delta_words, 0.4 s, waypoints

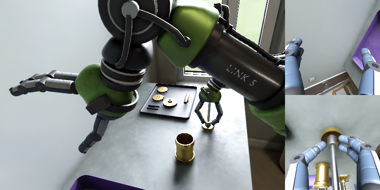R 225 563 663, -10 94 -33, 93 -3 -37, 27, tips 0 -22 145, 12 22 146, -12 21 146. L -171 188 262, -88 46 15, 45 89 -8, 126, tips 0 75 145, 12 -74 147, -12 -74 147. Base. Camera 598, -6 51 86, 99 12 0

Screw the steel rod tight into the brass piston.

R left 4 up 4 near 2 ccw 40 tipleft 2 open 4t500498501i500501500m500502500 L right 0 B500500500
